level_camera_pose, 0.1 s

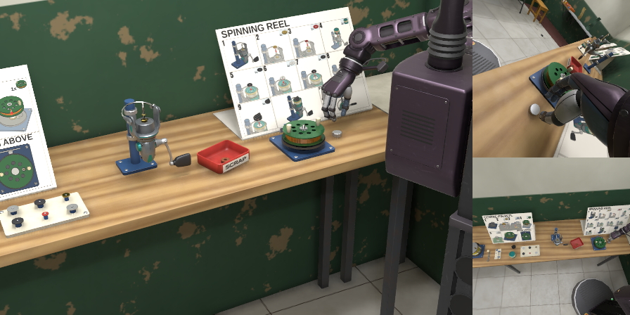R 250 797 1701, 0 100 0, -79 0 -62, 27, tips 13 20 105, 19 59 105, 5 59 105, -9 34 55, -18 33 50. Base. Camera 1620, -1 48 88, 100 2 0
R563699675500600500421500438027t500500500i500500500m500500500r500500500l500500500 B500500500

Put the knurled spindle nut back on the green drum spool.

R563704675500600500421500438035t500496500i500504500m500504500r500500499
